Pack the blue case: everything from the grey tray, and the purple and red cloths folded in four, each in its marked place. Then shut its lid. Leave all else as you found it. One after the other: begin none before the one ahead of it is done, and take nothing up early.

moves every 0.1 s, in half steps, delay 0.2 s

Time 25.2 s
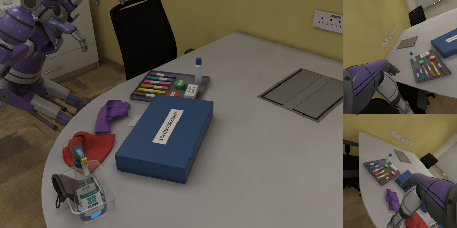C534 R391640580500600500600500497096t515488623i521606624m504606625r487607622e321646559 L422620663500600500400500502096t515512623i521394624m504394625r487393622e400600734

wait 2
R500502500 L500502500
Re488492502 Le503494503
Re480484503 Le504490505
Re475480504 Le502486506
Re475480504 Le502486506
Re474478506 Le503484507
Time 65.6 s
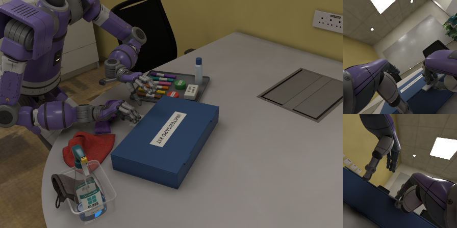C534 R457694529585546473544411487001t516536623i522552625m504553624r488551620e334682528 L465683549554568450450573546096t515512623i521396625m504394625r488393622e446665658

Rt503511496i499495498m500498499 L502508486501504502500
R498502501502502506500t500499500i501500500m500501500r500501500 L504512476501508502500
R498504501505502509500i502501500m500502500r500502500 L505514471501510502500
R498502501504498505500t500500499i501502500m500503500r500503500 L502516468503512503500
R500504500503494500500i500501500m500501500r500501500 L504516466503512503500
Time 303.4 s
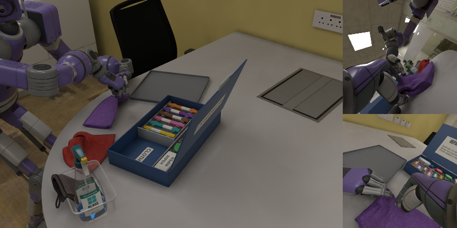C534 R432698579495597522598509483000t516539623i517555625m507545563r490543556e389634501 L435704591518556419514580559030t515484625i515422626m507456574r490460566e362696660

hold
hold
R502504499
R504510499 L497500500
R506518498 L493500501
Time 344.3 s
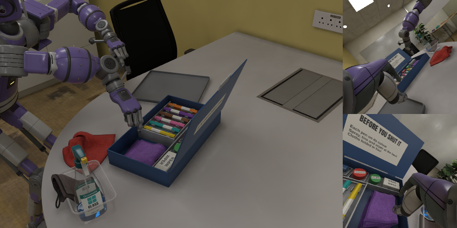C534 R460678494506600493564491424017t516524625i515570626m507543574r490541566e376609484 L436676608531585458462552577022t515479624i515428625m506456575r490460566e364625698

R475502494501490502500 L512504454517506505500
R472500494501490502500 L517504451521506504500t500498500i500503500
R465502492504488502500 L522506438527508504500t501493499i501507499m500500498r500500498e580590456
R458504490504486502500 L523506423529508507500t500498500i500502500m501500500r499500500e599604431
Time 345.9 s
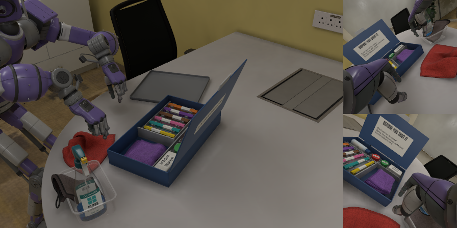C534 R429681487502600503588500453017t516524625i515570626m507543574r490541566e343614458 L435685550498600494431503573018t515477624i516430625m506457574r490460566e415663642

R457504491505484503500 L488520466489468509500
R460504491504486502500 L489520468489468506500
R469502494501488502500 L488522469489468506500
R481500495501494502500 L488520469489468506500
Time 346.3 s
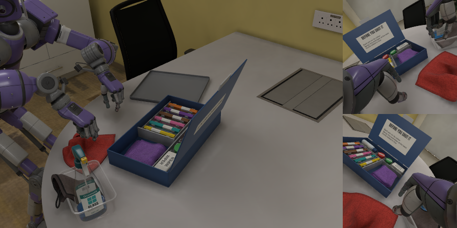C534 R420681485500600507593502464017t516524625i515570626m507543574r490541566e331618454 L432689540493599487416501555018t515477624i516430625m506457574r490460566e415668631

R492500499 L488520469488468507500e487522464
L489520468488468507500
L489522468489468506500
L488528466489468506500
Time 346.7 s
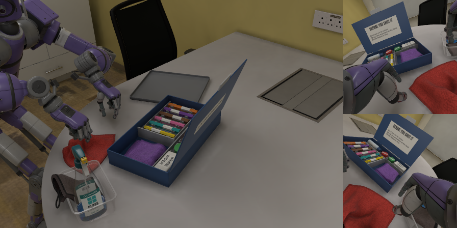C534 R415681484499600508595503469017t516524625i515570626m507543574r490541566e326620453 L430693533492597478406500533018t515477624i516430625m506457574r490460566e412674623

L488542469489470506500
L489550473491476505500
R500500500500498500500 L494550487494488502500
L498538494497496500500e491512505
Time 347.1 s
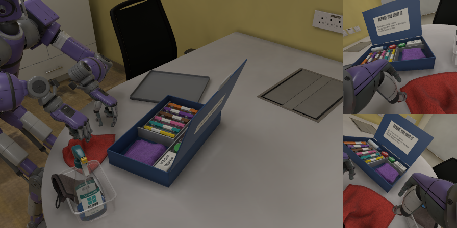C534 R415681484499600508595504469017t516524625i515570626m507543574r490541566e326619453 L427699526494595468401497511018t515477624i516430625m506457574r490460566e407680615

L500520500
hold
hold
L500500500
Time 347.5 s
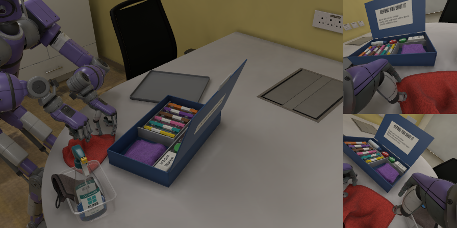C534 R415681484499600508595504470017t516524625i515570626m507543574r490541566e326620453 L427707524495594465400497505018t515477624i516430625m506457574r490460566e405683615

hold
L500502500
L497506500
L497508500
L497508500
L500508500
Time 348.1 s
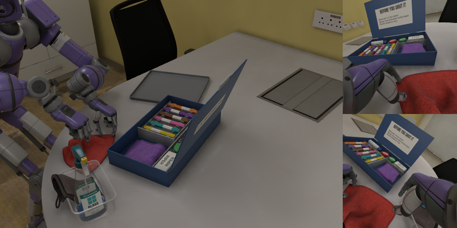C534 R415681484499600508595503470017t516524625i515570626m507543574r490541566e326620453 L426708524495594466400497505018t515477624i516430625m506457574r490460566e404683615

L500506500
L500506500
L500506500
L500506500
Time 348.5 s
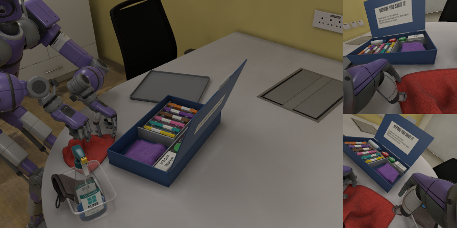C534 R415681484499600508595503470017t516524625i515570626m507543574r490541566e326620453 L426709524495594466400497505018t515477624i516430625m506457574r490460566e404684615

L500506500i499500500
L500506500
hold
Lt500499500
hold
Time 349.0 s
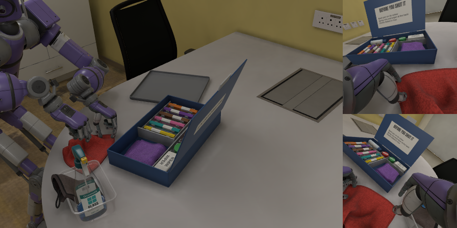C534 R415681484499600508595503470017t516524625i515570626m507543574r490541566e326620453 L426710524495594465400497505018t515476624i515431626m506457574r490460566e403684615

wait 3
Li499499501
L501508502
Li499500500
Lt501486497i502513496m500500499r500500499
L498506501t502473492i504525491m500500497r500500497
L498506501t503470489i505529489
Lt503473487i504525488m500500497r500500497
L500504500t502478490i504520490m500500497r500500497
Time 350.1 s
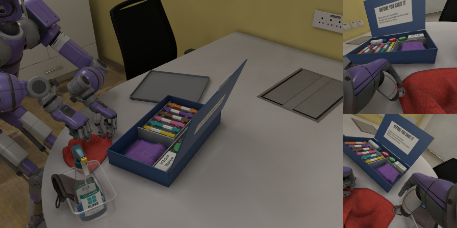C534 R415681484499600508595504470017t516524625i515570626m507543574r490541566e326620453 L426710524495594465400497505000t516462621i517445621m506457572r490460564e403685616

Lt502481493i503517493m500500497
L500506500t501487496i502512496m500500497r500500497
Lt500493498i500507498m500500497r500499497
Lt498496499i498505499m500500497
Lt499498500i499502500m500500497r500499497
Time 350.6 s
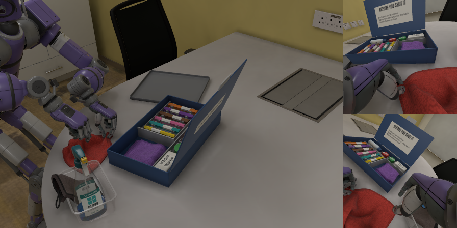C534 R415681484499600508595503470017t516524625i515570626m507543574r490541566e326620453 L426711524495594465400497505000t517461622i519445623m506457568r490460560e403685616

L500508500t499500501i499500501r500499498
Lr500499499
L498508501t499502501i499497501m500500502r500501503
L498508501m500500510r500502509
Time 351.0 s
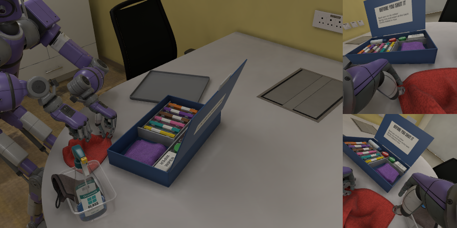C534 R415681484499600508595503470017t516524625i515570626m507543574r490541566e326620453 L426710524495594465400497505000t516463623i517445624m506456565r490458557e403685616

Lt500495499i501503499m500500508r500501507
Lt500490497i501509497m500499502r500499501
L500506500t501487496i502511496m500500497r500500497
Lt501480491i503519491r500500497
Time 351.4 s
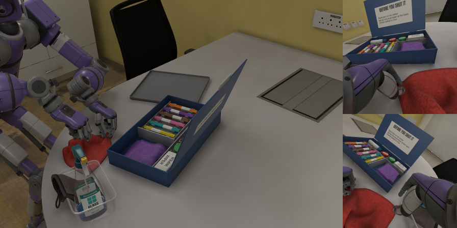C534 R415681484499600508595503470017t516524625i515570626m507543574r490541566e326620453 L426710524495594465400497505000t516462623i517444624m506457572r490460564e403685616

L500508500t504468483i506530483m500500497r500500497
Lt503467481i505531481m500500497
Li503531481m500500497r500499497
Lt503467482i505532481m500500497r500499497
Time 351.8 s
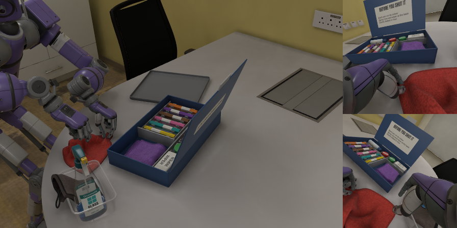C534 R415681484499600508595503470017t516524625i515570626m507543574r490541566e326620453 L426710524495594465400497505000t518461623i519445624m506456568r490459560e403685616

Lm500500497
Lt504466482r500499498
Lt504466481i506533480m500499498r500499499
hold
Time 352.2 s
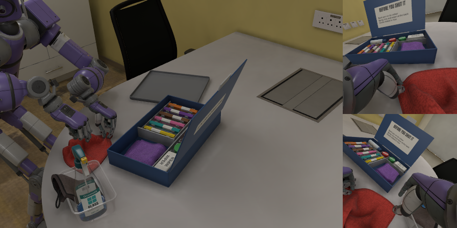C534 R415681484499600508595503470017t516524625i515570626m507543574r490541566e326620453 L426710524495594465400497505000t516460623i517445624m507456564r490458556e403685615

hold
L503500503t504468483i506531482
L504492505503500500500t503473487i505527486
L505484509t502476489i504523488
L506476513501502502500t502478491i504521490
R500500500 L508480522501504502500t502480492i504520492
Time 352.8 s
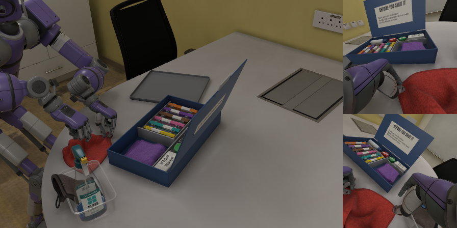C534 R415681484499600508595504470017t516524625i515570626m507543574r490541566e326620453 L426710524495594466400497505000t516460623i517445624m507455563r490457556e403684616

L510486528501506502500t502481492i504518492
L508492532500506500500t501481492i503518492
L508494532500506500500t501481493i503517493
L509494534500506500500t501482493
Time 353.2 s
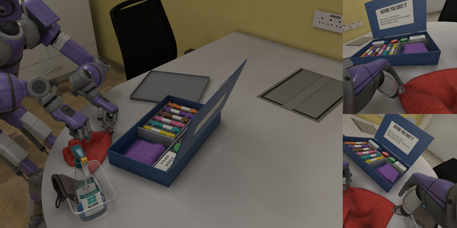C534 R415681484499600508595503470017t516524625i515570626m507543574r490541566e326620453 L428706529494594467400496508000t516461624i516445625m507455563r490457556e405683619

L511494532500506500500e507488538
L507496525
L504496517500504500500
L502498509i503516493
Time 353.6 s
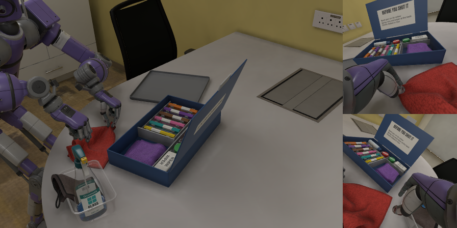C534 R415681484499600508595503470017t516524625i515570626m507543574r490541566e326620453 L430705536492594467401496512000t516461624i516445625m507455563r490457556e406682627

hold
L501500502
hold
Lt501483493
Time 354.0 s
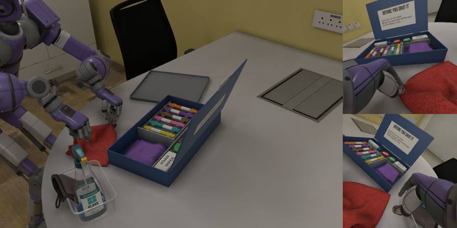C534 R415681484499600508595504470017t516524625i515570626m507543574r490541566e326620453 L430704538492594467401496514000t516461624i516445625m507455563r490457556e406681630

R501506502498500494500
R505512503496500488500t499502500i500498500
R509518508494498479500
R510522512492496473500t499503499i500497499
R510526512492496471500
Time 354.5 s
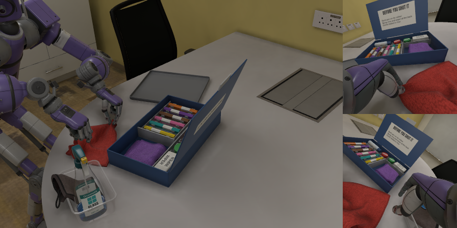C534 R416682485503600506595499470017t515524625i515570626m507543574r490541566e325621453 L430704538492594467401496514000t516461624i516445625m507455563r490457556e406681630

R510526512492496471500t500501500
R511526514492496471500t501505499i501495499
R513528513492496471500t500501500i500499500
R513540507494498477500t500502500i500499500e514526502
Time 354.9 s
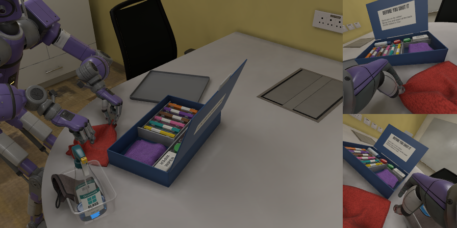C534 R419687487522598501594479473013t515527624i515567625m507543574r490541566e324626452 L430704538492594467401496514000t516461624i516445625m507455563r490457556e406681630

R514552504496498485500t501506499i501495499m500500498r500500498
R514560502497498493500t501500500i500501500m499500500r500499500
R510558500t500505499i500495499m500500499r500500499
R506548498499500498500t499496501i499503501m500500502r500500501
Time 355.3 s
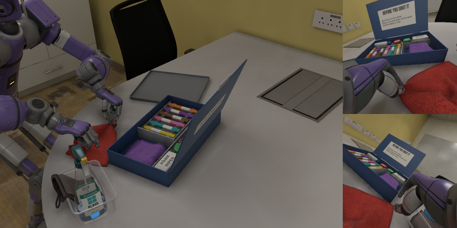C534 R422695489538593497590463476008t515531624i516564625m507543574r490541566e326632452 L430704538492594467401496514000t516461624i516445625m507455563r490457556e406681630

R502536499m500500501
R501518502
R500506500
hold
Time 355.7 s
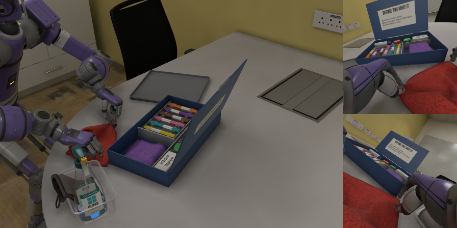C534 R423706489539592497589461477008t515530624i515564625m507543574r490540566e330637453 L430704538492594467401496514000t516461624i516445625m507455563r490457556e406681630

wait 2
R500502500
R500506500
R500508500
R502508499
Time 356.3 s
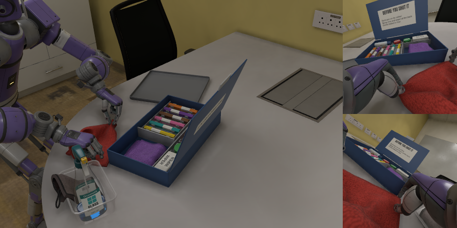C534 R423707489539592497589461476010t515529624i515565625m506543574r490540566e330638453 L430704538492594467401496514000t516461624i516445625m507455563r490457556e406681630

R502508499
R500508500
R500500500
hold
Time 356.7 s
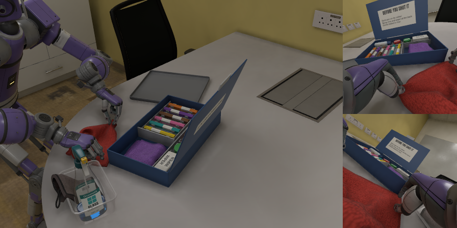C534 R423708489539592497589461477009t515530624i515565625m506543574r490540566e331638454 L430704538492594467401496514000t516461624i516445625m507455563r490457556e406681630

hold
Rt501498500
Rt501497500
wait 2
R498502501t500498501
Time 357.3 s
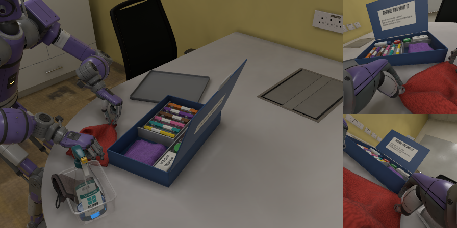C534 R423708489539592497589461476010t515529624i515565625m506543574r490540566e331638454 L430704538492594467401496514000t516461624i516445625m507455563r490457556e406681630

R495504504501500502500t500497501
R491504505504502505500
R487502506503502507500t500496501i500501500
R484502505503500510500t500495501
R484504505503500513500t500494501
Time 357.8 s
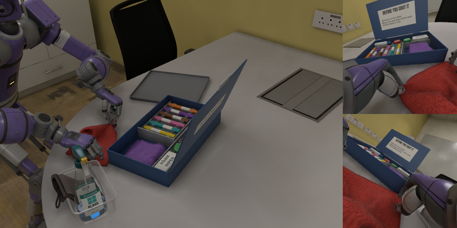C534 R422708489538593497590463476009t515530624i515565625m506543574r490540566e330638454 L430704538492594467401496514000t516461624i516445625m507455563r490457556e406681630

R484504503504500515500t499493501i499502500
R485502504505500516500i499501500
R485504504504500517500t499491501i500502500
R488504504504500517500t499493501i500501500
